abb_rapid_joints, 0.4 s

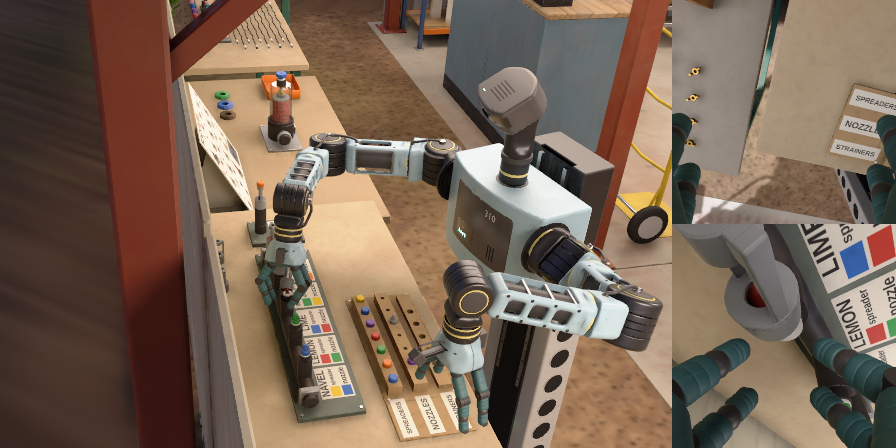R joints 87 40 -80 94 -92 79 96, 544 -105 992, 20 26 -95, -74 67 3, 38, tips 19 -29 131, 19 26 131, -19 26 131, -19 -26 131. L joints 135 65 -116 87 -73 106 -70, 462 401 1126, 0 0 -100, 0 -100 0, 112, tips 19 66 131, 19 -66 131, -19 -66 131, -19 66 131. Torso joints 678. Base. Camera 1111 1168 2076, -40 -74 -54, -89 45 5
T_ROB_R: MoveAbsJ [86.9,39.7,-79.8,94.2,-92.2,79.2,96.2], vmax, fine, tool0;
T_ROB_R: g_MoveTo 38.3;
T_ROB_R: Set_thumb [18.6,-28.7,130.9];
T_ROB_R: Set_index [18.6,25.8,130.9];
T_ROB_R: Set_middle [-18.6,25.6,131.2];
T_ROB_R: Set_ring [-18.6,-25.9,131.1];
T_ROB_L: MoveAbsJ [134.7,64.9,-115.8,86.6,-73.0,106.3,-70.1], vmax, fine, tool0;
T_ROB_L: g_MoveTo 111.7;
T_ROB_L: Set_thumb [18.6,66.1,131.0];
T_ROB_L: Set_index [18.6,-66.1,131.0];
T_ROB_L: Set_middle [-18.6,-66.1,131.0];
T_ROB_L: Set_ring [-18.6,66.1,131.0];
Set_torso [677.5];
Set_base [0.0,0.0,0.0];

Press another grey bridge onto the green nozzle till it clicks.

T_ROB_R: MoveAbsJ [87.4,40.0,-79.3,94.4,-91.8,79.9,96.2], vmax, fine, tool0;
T_ROB_R: g_MoveTo 46.9;
T_ROB_R: Set_thumb [18.8,-30.6,131.0];
T_ROB_R: Set_index [18.6,31.8,130.9];
T_ROB_R: Set_middle [-18.6,30.7,131.4];
T_ROB_R: Set_ring [-18.6,-31.1,131.2];
T_ROB_L: MoveAbsJ [134.7,64.9,-115.9,86.6,-73.0,106.2,-70.0], vmax, fine, tool0;
Set_base [0.1,0.3,0.1];
